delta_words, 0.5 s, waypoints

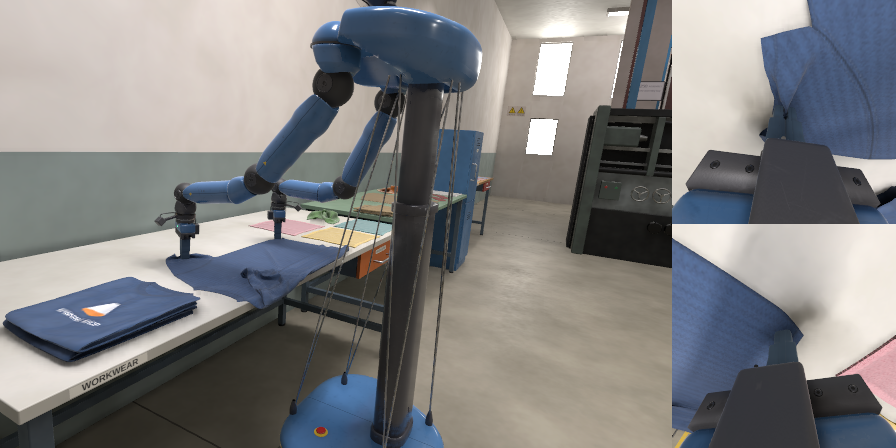R -231 446 1796, 0 100 0, -30 0 95, 0. L -512 446 1429, -2 100 1, 52 2 -85, 4. Base. Camera 1266, 1 20 98, 100 -7 0

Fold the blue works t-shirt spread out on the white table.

R left 1 up 11 away 1 open 2 L left 4 up 12 away 2 tipaway 1 tipleft 2 open 2 B500500500
